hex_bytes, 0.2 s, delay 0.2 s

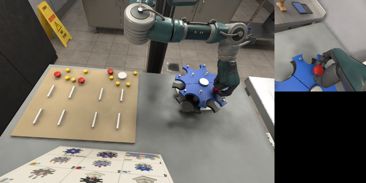R 371 455 359, -2 100 9, 26 9 -96, 27, tips 16 24 124, 24 65 125, 7 66 125, -10 42 56, -22 42 51. Base. Camera 611, 3 81 59, 100 -4 0

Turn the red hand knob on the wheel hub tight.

7F87F98087FB87ED5FDFB800800800800800800800800800800800800800800800800800800
